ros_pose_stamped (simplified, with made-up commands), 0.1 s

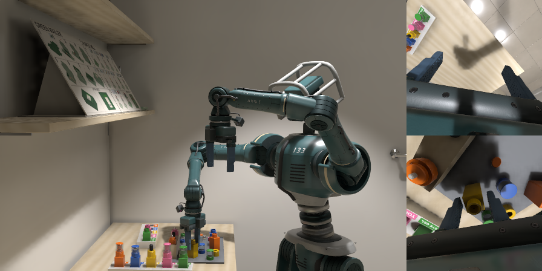R 378 -266 916, 0 -1 -100, -90 -44 0, 46. L 488 129 1289, 0 0 -100, 0 100 0, 110. Base. Camera 1217 1366 1485, -48 -88 -7, -88 48 0
right_pose: {position: {x: 0.3784, y: -0.2661, z: 0.9163}, orientation: {x: 0.849, y: -0.529, z: 0.003, w: 0.005}}
right_gripper: {position: 0.0462}
left_pose: {position: {x: 0.4882, y: 0.1295, z: 1.2891}, orientation: {x: 0.000, y: 1.000, z: 0.000, w: 0.000}}
left_gripper: {position: 0.1100}
base: {forward: 0.0000, left: 0.0000, turn_left: 0.000}

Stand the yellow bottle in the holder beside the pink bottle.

right_pose: {position: {x: 0.3789, y: -0.2660, z: 0.9167}, orientation: {x: 0.849, y: -0.529, z: 0.003, w: 0.005}}
right_gripper: {position: 0.0262}
left_pose: {position: {x: 0.4883, y: 0.1296, z: 1.2887}, orientation: {x: 0.000, y: 1.000, z: 0.000, w: 0.000}}
base: {forward: -0.0001, left: 0.0001, turn_left: 0.000}
